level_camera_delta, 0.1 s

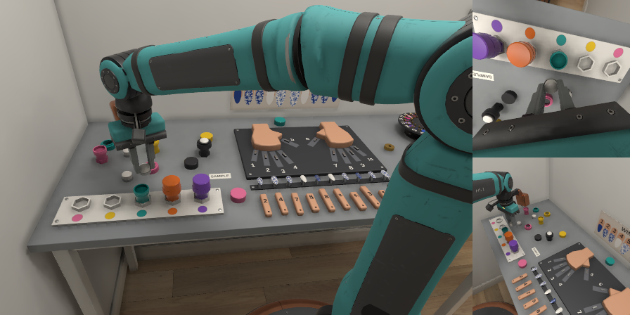R -199 443 564, 0 100 0, -84 0 -54, 24. Camera 527, 3 59 81, 100 -5 0

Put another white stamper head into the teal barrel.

R500497459499499500496
